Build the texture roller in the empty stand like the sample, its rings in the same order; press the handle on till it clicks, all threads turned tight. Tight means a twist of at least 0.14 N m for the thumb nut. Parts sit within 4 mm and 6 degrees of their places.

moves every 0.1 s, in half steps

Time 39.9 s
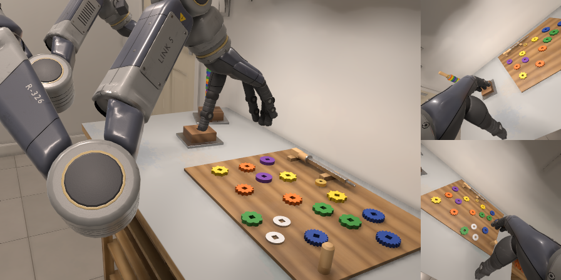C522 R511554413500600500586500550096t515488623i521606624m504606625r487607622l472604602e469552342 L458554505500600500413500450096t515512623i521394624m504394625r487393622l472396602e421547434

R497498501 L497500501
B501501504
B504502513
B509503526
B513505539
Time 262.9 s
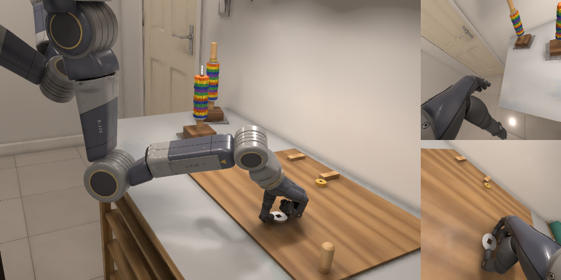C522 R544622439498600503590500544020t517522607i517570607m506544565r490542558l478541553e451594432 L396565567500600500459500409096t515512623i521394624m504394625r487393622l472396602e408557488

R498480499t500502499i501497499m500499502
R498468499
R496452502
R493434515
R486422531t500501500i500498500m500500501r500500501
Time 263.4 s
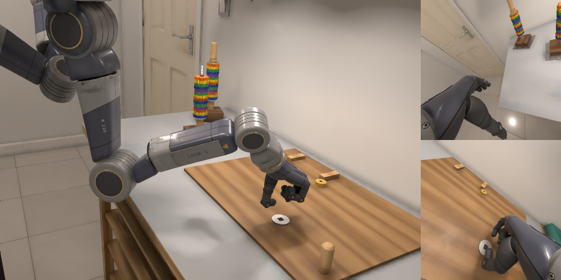C522 R544611441498600503590500544016t517524606i518567607m506544567r490542560l478541554e454593431 L396565567500600500459500409096t515512623i521394624m504394625r487393622l472396602e408558488

R477426554t500501500
R474450555t501504501i500496501m500500507r500499506l501498505
R484478530t501504501
R496494507t501504501i500496501r500499504
Rt500504500i500495500
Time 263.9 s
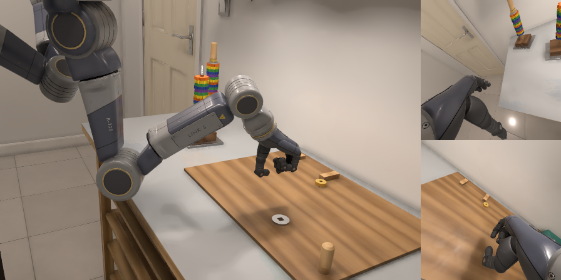C522 R540600450498600503590500544011t517528607i518563608m506543574r490541565l479539559e456593432 L396565567500600500459500409096t515512623i521394624m504394625r487393622l472396602e408558488

R498498499i501495500
Rt500503500i501495500
Rt500503500i501495500
Rt500504500i500495500
Rt500504500i500495500
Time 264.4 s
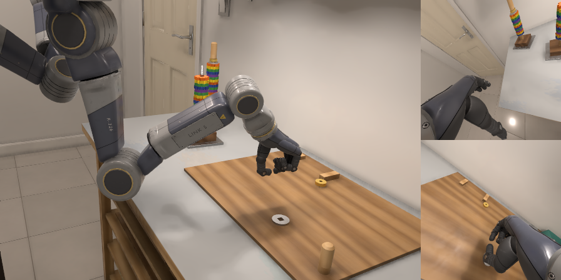C522 R540600450498600503590500544002t517533607i519556608m506543574r490540566l479539559e456593432 L396565567500600500459500409096t515512623i521394624m504394625r487393622l472396602e408558488

Rt500504500i500496500
Rt500501500i500499500
R501510491t500492501i498514500
R505528480t499484500i497521499
R509544470t497481501i497523500
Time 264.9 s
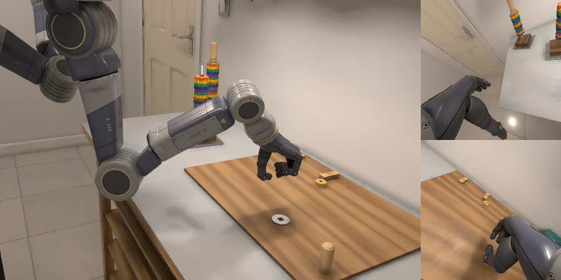C522 R541603448498600503589500545011t517528608i517565608m506543574r490540566l479539559e455593432 L396565567500600500459500409096t515512623i521394624m504394625r487393622l472396602e408558488

R511556462t498488500
R512554465t499493500
R509542473
R505528480
R503516488
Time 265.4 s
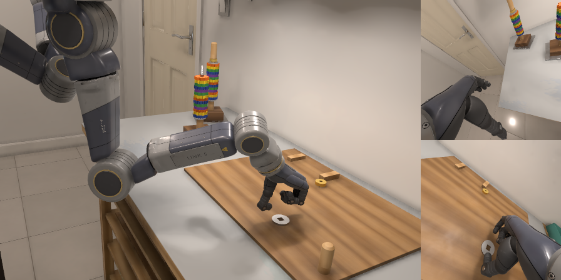C522 R544616440498600504590500545031t515515608i516578608m506543574r490540566l479539559e452594432 L396565567500600500459500409096t515512623i521394624m504394625r487393622l472396602e408558488

R500508493
hold
hold
hold
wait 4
R502508492
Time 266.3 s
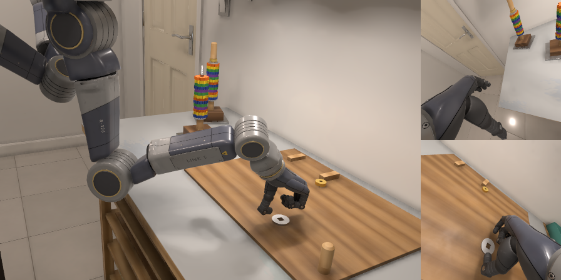C522 R544617440498600503590500545031t515515608i516578608m506543574r490540566l479539559e452594432 L396565567500600500459500409096t515512623i521394624m504394625r487393622l472396602e408558488

R507518485
R504520489498500499500
R500518496
R497516501
R497512501t500501500
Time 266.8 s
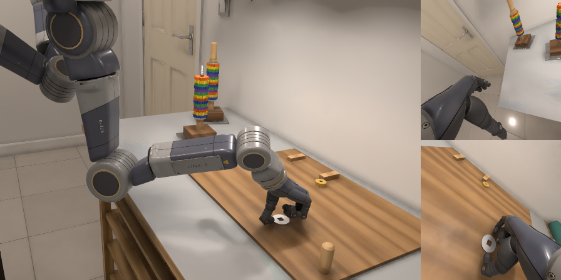C522 R545622438498600503590500545031t515515608i516578608m506543574r490540566l479539559e452594432 L396565567500600500459500409096t515512623i521394624m504394625r487393622l472396602e408558488

R498508499t500503500i500497499m500500499
R498504499t501506500i501495499m500500497r500500497l500501498
R498506499t501509499i501492498l501500497
Rt501509498i501493498m500500497r500500497l501500497
R500506500t501510498i501493498m500500497r500500497l501500498
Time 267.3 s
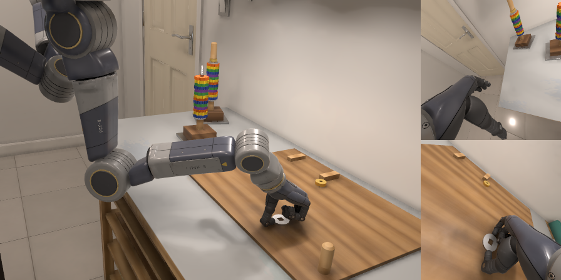C522 R545624438498600502590500545021t516521606i517571606m506544571r490540563l479539557e451594432 L396565567500600500459500409096t515512623i521394624m504394625r487393622l472396602e408558488

R500506500t501506499i501496500m500500497r500500497l500500498
Rt501503500i500500501m500500497r500500497l500500498
Rt500503500m500500497r500501498l500501499
R498500499m500500499
R500500500t500504500i500497500r499501500l500501500
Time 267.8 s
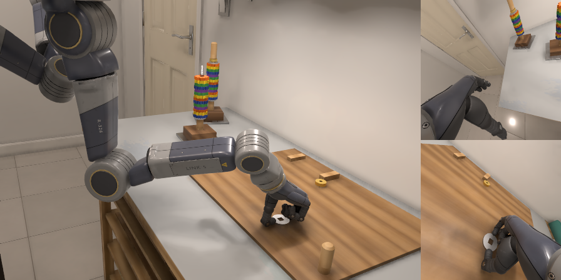C522 R545624437498600502589500545020t517522606i517571607m506544567r491541559l479540554e451594432 L396565567500600500459500409096t515512623i521394624m504394625r487393622l472396602e408558488

hold
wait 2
R498504499t500504499
R498506499
R498510499t500503499m500501499r500501499l500500499
R498512499t500502500i500498500
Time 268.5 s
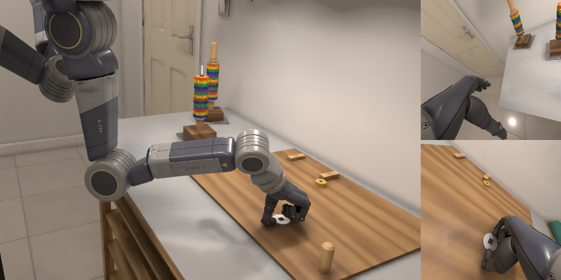C522 R545624437499600503590500545020t517522606i517571607m506544567r490542559l478540554e451594432 L395565567500600500459500409096t515512623i521394624m504394625r487393622l472396602e408557488

Rt500503500m500500501r500500501l500500501
Ri501497499
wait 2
R498508499t500504500
R498504499
R498502499
R498500499
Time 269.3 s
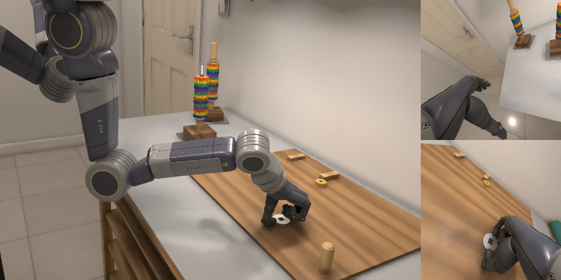C522 R545624437498600502590500545020t517522606i517571607m506544568r490541560l478540555e451594432 L396565567500600500459500409096t515512623i521394624m504394625r487393622l472396602e408558488

R498498499
hold
R498498499
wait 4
R497498501m500500499r500500499l501500499
hold
R498496499m500500498r500501498
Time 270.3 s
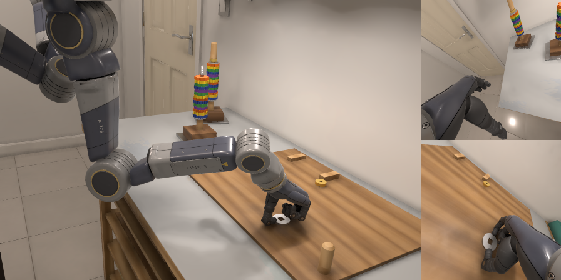C522 R545623438498600503590500545020t516523607i517571607m506544567r490541560l479540554e451594432 L396565567500600500459500409096t515512623i521394624m504394625r487393622l472396602e408557488

Rt500502499
R498496499i500498500m500500501r499500500
R498496499r500499501
R498494499l500500501
hold
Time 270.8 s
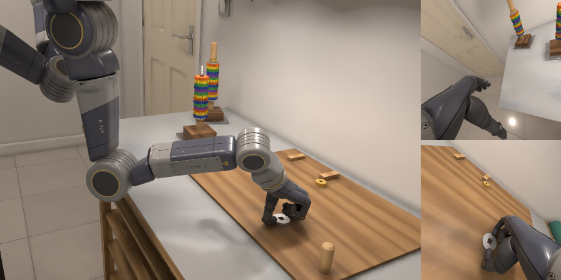C522 R545623438498600503589500545019t516523606i517571607m506544567r490541560l479540554e452594432 L396565567500600500459500409096t515512623i521394624m504394625r487393622l472396602e408557488

hold
hold
R498494499t500501500m500500501r500500501
R498492499l501500501
R498490499
R496488500i500497499
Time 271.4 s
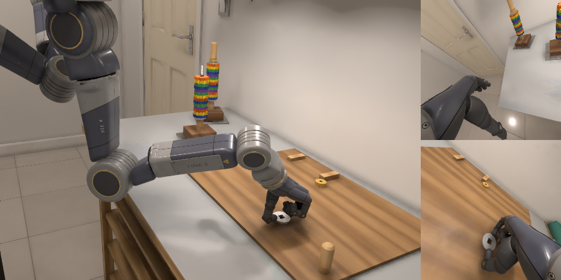C522 R546621437498600503589500545019t516523607i517570607m506544568r490541561l479540555e452594432 L396565567500600500459500409096t515512623i521394624m504394625r487393622l472396602e408557488

R496486500
R498486499
R498486499
R498488499t501503499i500499500
hold
